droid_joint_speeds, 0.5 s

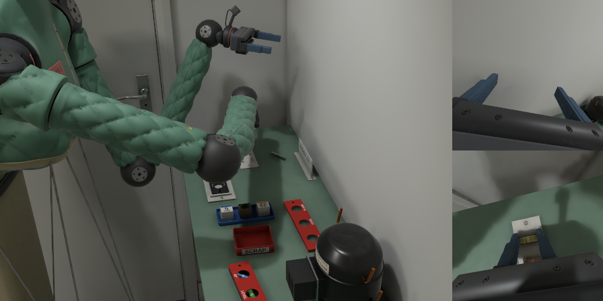R joints 67 5 -95 90 -105 56 -17, 615 345 28, -10 48 -87, 98 19 -1, 33. L joints 18 -7 19 134 31 -76 155, 728 298 374, 96 -28 -11, -28 -96 3, 110. Torso joints 809. Camera 679 -1462 986, -6 87 -49, 100 4 -5

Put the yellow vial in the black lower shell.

[0.10, 0.31, -0.01, 0.45, -0.08, 0.02, 0.16, 0.76, 0.00, 0.00, 0.00, 0.00, -0.01, 0.00, 0.00, 0.00, -0.002]
